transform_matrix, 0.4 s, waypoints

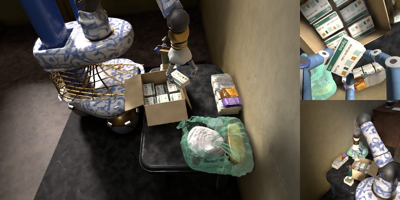R 449 -296 169, 0 8 -100, 79 62 5, 64, tips 0 -45 147, 32 19 146, -32 19 146. Base. Camera 414 -1022 777, -11 70 -71, 99 2 -13
matrix: -0.619 0.786 0.004 0.449 0.783 0.617 0.077 -0.296 0.058 0.051 -0.997 0.169; gripper: 0.064; thumb: 0.000 -0.045 0.147; index: 0.032 0.019 0.146; middle: -0.032 0.019 0.146
base: 0.000 0.000 0.000

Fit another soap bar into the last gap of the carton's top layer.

matrix: -0.171 0.985 -0.003 0.367 0.982 0.171 0.078 -0.251 0.077 0.010 -0.997 0.163; gripper: 0.049; thumb: 0.000 -0.029 0.144; index: 0.029 0.008 0.144; middle: -0.028 0.008 0.144
